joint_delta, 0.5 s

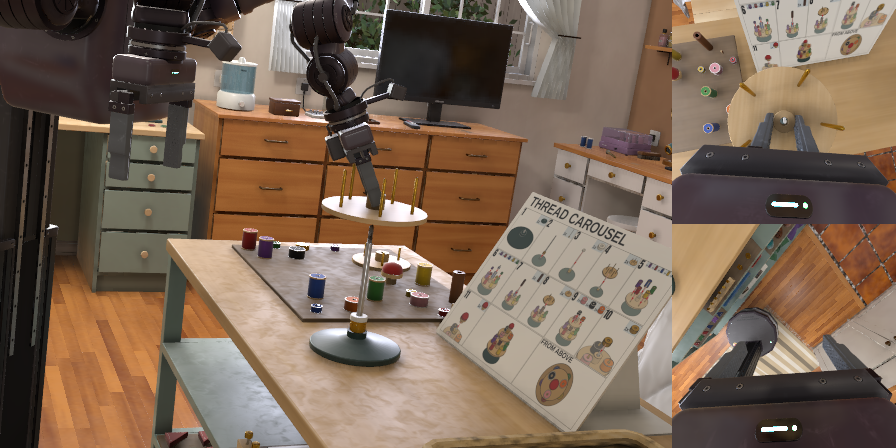R joints 6 126 0 128 -70 31 132, 367 -355 339, -1 0 -100, 0 -100 0, 110. L joints 120 21 -120 116 -74 -7 25, 503 135 255, 40 19 -90, 43 -90 -1, 29. Torso joints 822. Base. Camera 914 -1335 542, -30 93 -22, 94 33 13

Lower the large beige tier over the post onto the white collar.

R502499499501500500500500 L492482508484507497486471 B500500500
